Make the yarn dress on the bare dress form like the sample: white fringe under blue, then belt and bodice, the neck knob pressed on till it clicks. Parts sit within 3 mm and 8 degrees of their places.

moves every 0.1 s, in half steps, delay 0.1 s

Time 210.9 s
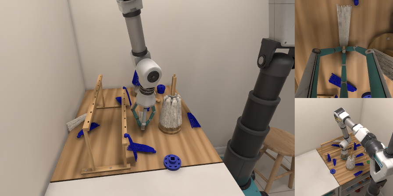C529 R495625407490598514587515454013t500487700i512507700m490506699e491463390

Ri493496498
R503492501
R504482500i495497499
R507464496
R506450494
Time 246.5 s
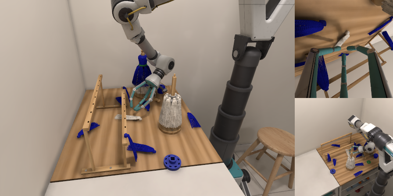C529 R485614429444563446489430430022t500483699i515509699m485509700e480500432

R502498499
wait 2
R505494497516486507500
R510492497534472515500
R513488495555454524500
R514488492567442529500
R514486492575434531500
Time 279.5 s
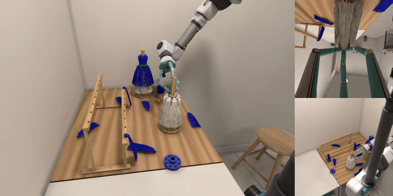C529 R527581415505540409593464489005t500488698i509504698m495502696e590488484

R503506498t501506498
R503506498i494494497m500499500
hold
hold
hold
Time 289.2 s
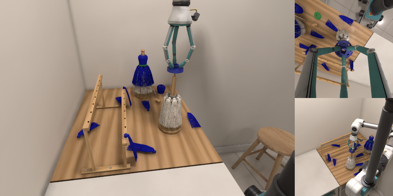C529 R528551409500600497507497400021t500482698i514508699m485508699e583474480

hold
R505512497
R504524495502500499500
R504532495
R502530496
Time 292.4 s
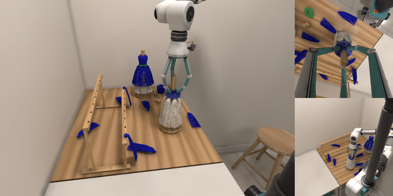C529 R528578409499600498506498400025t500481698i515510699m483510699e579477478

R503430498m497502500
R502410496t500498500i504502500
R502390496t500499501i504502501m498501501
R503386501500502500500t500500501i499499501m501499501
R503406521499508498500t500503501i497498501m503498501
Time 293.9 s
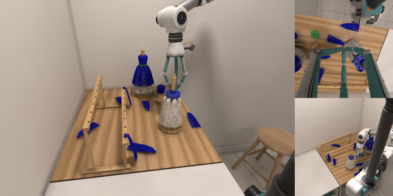C529 R534586428508599493474496404003t500491699i506503700m493504700e591477485

R524640498499516494500t500505500
R518610492t500504498i493496497m506497497
R513582490499506498500t500506498i491495497m508495497
R509548492m508495497
R506522494i492496497
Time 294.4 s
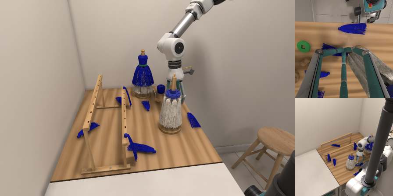C529 R538613429512599492463497407000t500494700i505502700m495503700e582483479

hold
hold
hold
R507512501
R510526501503500501500
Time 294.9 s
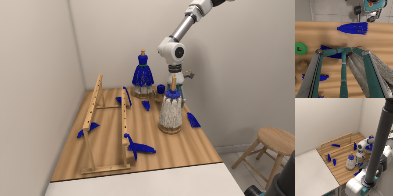C529 R538616428511599491462496407000t500494700i504502701m495503701e581485478

R510534501
R506530499t500505498
R502520499m507496497
R498510501
R486504508i493496496
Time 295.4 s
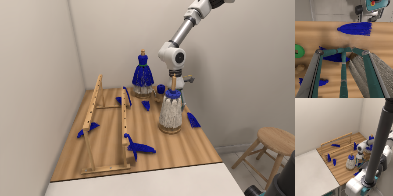C529 R539622429511599492462497407000t500494700i504502701m495503701e579487476

R472500516
R461498524
R457498534
R458498540
R460496543
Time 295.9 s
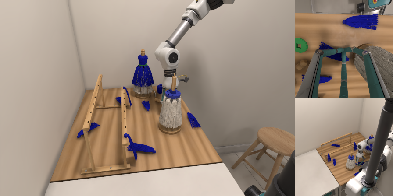C529 R532622433511599492462497407000t500494700i505503700m495503700e577488475

R465496543
R470496540
R482490529
R491480517
R497466506m506496497
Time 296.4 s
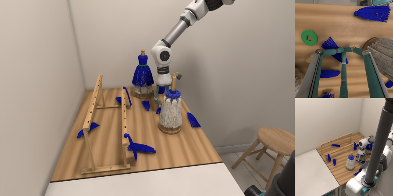C529 R525622441511599492462497407000t500494700i505503700m495503700e577489475

R499458503i493495497
R500464500
hold
Rt500504498
hold
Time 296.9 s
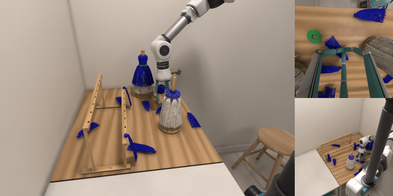C529 R525616441511599492462497407000t500494700i505502700m495503700e579486477

hold
Ri493496497
R501494497500498500500i494496497
R492490491503482501500t500501499i498499498m502499498
R481486483505464502500t500493500i506503499m494503499e475500480
R468482472510442501500t500489500i511506500m489506500e461502467
R458482466514428501500t500490501i510506501e447502454
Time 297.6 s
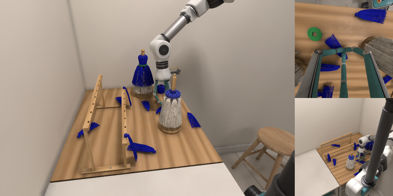C529 R523616441511599494469498405002t500492699i506503699m494503699e578486476

R454486464515422498500t500495500
R455494466514422497500
R464506472513430495500
R472516479510444494500
R483514487507464496500i499500500m501500500
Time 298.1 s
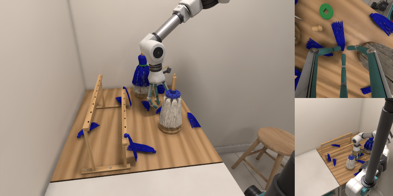C529 R515614435512599508519506402023t500482699i516508700m484508700e567487466

R493508492
hold
hold
R503498498501498502500
hold
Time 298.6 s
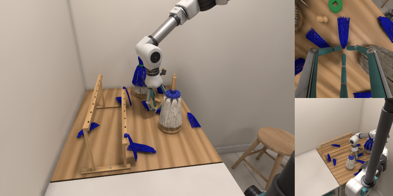C529 R512616434512598513534509406022t500482699i515508700m485508700e564489462

hold
hold
R503512501
R504528502
R505538504
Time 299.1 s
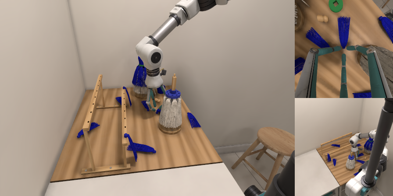C529 R512617434511598514535509407022t500482699i515508700m485508700e564490461

R506536503
R506528503498502501500
R506520503t500502501i498499500m503499500
R505514502t500502500i496498499m504498499
Rt500506498i491495497m509495497
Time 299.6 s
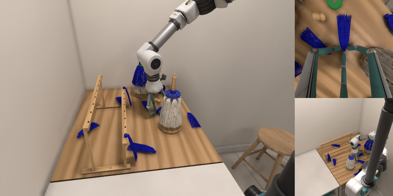C529 R513624435511598513534509406021t500482699i515508700m486508700e563493460

R503502498t500502499i498499499m502499499
Rt500500501i502501501m498501501
Rt500499501i501500501m499501501
Rt500504498i494496498m506497498
Rt500509497i487493496m512493496
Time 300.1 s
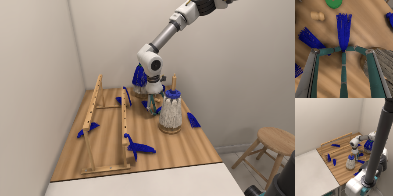C529 R513625435511599513534508406014t500485700i512507699m490506699e563494459

Ri489494496
Rt500505499i492495497m506496498
R503490498t500505498
R501482497t500506498m506497498
R499462494m507497497
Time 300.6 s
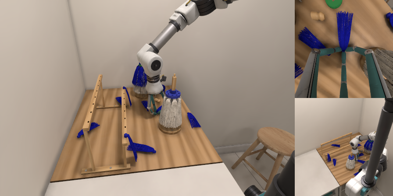C529 R513625435511599513534508406008t500487698i508505699m493504698e563493459

R498450492i492494496m507496497
R498454492
Ri491493496m508496497
Rt500507498
hold
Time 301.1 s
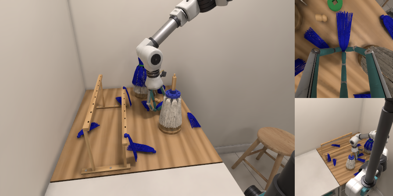C529 R512618434511599513534508406008t500487698i508505698m493504698e564490462

Rm508495497
hold
R504494500498498501500t500508498i490493496m509495497
R512476500489494504500m509495496
R521456500473490509500t500508497i490492495
R532432500458486515500i489492495m509495496
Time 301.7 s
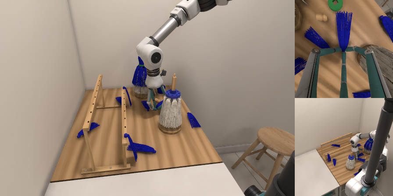C529 R513617434510599510535506407007t500488699i509505699m493504698e565490463

R541414500446482519500
R543406499441480522500
R545400498439478526500
R542402497438478528500
R544402496437480531500
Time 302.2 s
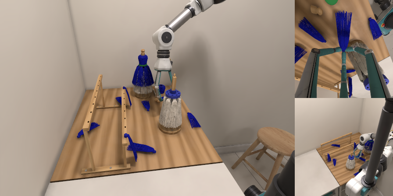C529 R519601431499597475548478415007t500488698i509504698m493504698e585482482

R544406496440480532500
R541410495441482534500
R540414489442484535500
R539420480441484538500
R536432466442486540500
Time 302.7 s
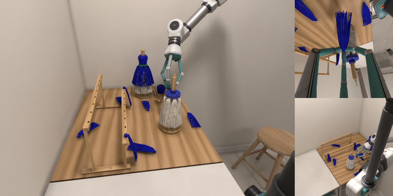C529 R527582428486577438565459436007t500488698i509504698m493504698e607474492

R532448454446488538500i489491495
R521472449456492532500
R509492451470496524500e486514496
R503502464483498514500e474508494
R502502478
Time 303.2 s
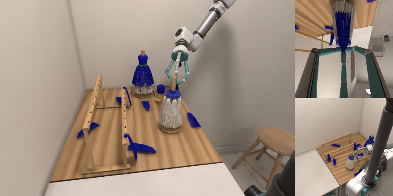C529 R531573418478550416577457454007t500487698i509504698m494504698e614475494

hold
hold
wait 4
R501498497
hold
hold
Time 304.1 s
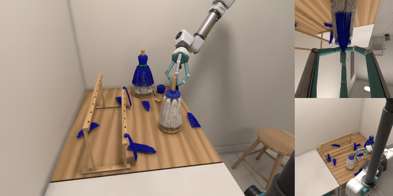C529 R531573416477548415578457455007t500487698i509504698m494504698e612475494

R502496496
hold
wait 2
R497500495507500496500
R492504491512500493500i489491495m508494497
R494506490512498493500
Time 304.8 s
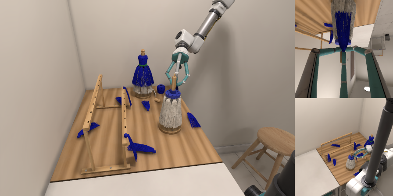C529 R531573416477549416578457454007t500487698i509504698m494504698e612475494

R498506492
R501508497
R502508499
R502506499
hold
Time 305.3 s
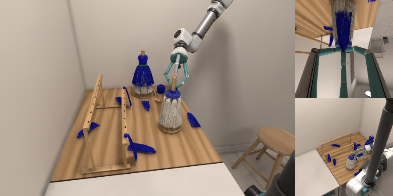C529 R530576415480554418577457453007t500487698i509504698m493503698e610475493

hold
R503500498
hold
hold
hold
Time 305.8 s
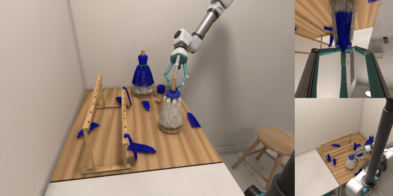C529 R530576415480553418577457453007t500487698i508504698m493504698e609475493

R503492498
R502488496
hold
R502494496
R503500498i489490494m508495496
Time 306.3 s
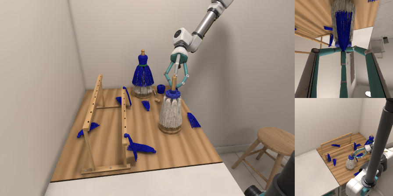C529 R530575415480554418577457453007t500487698i508504698m493503698e610475493

R502506499
R502506499
hold
hold
hold
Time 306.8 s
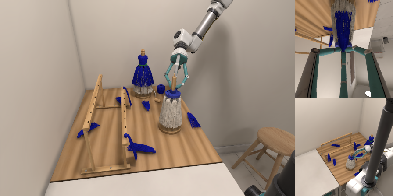C529 R530576415480554418577457453007t500487698i509503698m493503698e609475493

hold
hold
R503500498
R503504498
hold
R502502499t501507498i492493496m505497498
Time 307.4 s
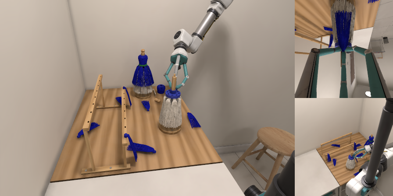C529 R530577415480554418577457453007t500487698i509503698m493503698e609475493

Rt500502499i497498499m502499499
R503496501t500499500i501500500m499500500
R505494504t500499500i501500500m499501500
R506488510t500498500i501501500m498501500
R509482520i501501500
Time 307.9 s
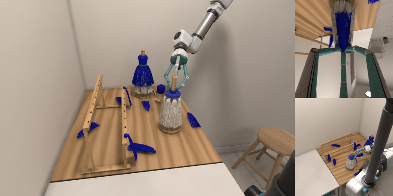C529 R530577415480554418577457453011t500485698i510505699m492504698e609475493

R510470529503502501500
R503442533508512502500i503502500m497502500
R492412530512522505500t500500501m495503501
R477390508518534508500i503502501m495503501
R467384482520542511500t500499501i502502501
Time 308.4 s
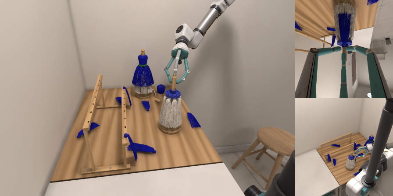C529 R530570421475556421575460448017t500484699i513506699m488506698e617471495

R459392452520546514500
R458406430519548517500m499501500
R461428414515548519500
R465446405512546521500
R469464400509544520500
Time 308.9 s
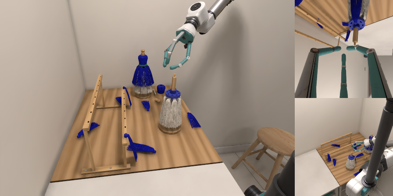C529 R521551414449562440559474423021t500483700i515508700m485508699e626461496

R469474400506542519500
R469482400505540520500
R467492401502540520500
R462512397496542514500
R454536395491542505500
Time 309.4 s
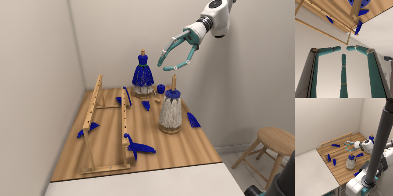C529 R513546396427556461537484409022t500483700i515508700m485508699e610469493

R448568392485544495500
R445596391482544485500
R445614391478544478500
R446624393477542476500e381606372
R444624398478540478500e402596372
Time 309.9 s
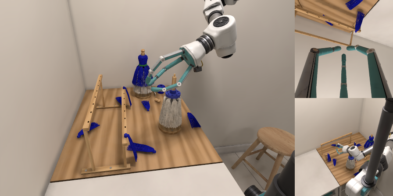C529 R501563374421558479506473404022t500483700i515508700m485508699e574496470

R442622406481536479500e421584377
R445606423486530483500e443568396
R451584443489522488500
R469554465
R484526484496506498500
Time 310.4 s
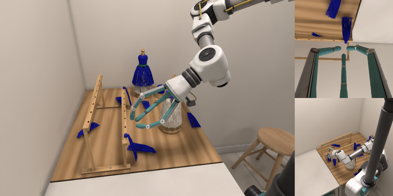C529 R491584359425565489482464409022t500483700i515508700m485508699e563508452

hold
hold
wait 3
R504496500
hold
hold
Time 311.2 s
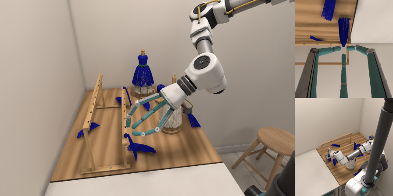C529 R489588358425566490479462410022t500483700i515508700m485508699e562511448

R503498501
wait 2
R492508498
R480520497
R472526495
R472524495
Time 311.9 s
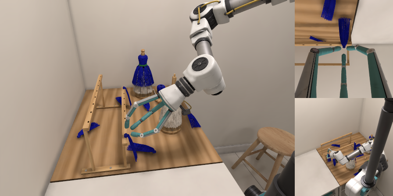C529 R487589358425566490479462410022t500483700i515508700m485508699e562511448

R477518497
R486514496t500503500i498499500m502499500
R492508498t500503499i496498499m503499499
R496504498t500507498i491495497m508496498
Rt500501500i499500500m500501500
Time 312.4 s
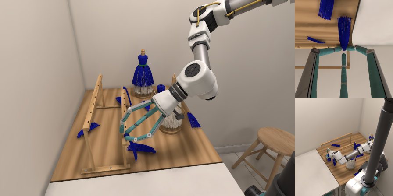C529 R483593357425566490479462410016t500486699i512507699m487507699e561513445

R499500498t500503499i496498499m503498499
Rt500506498i492494497m506496498
Rt500503499i495496498m504497499
Ri497497499
R502494499t500503500i496496499
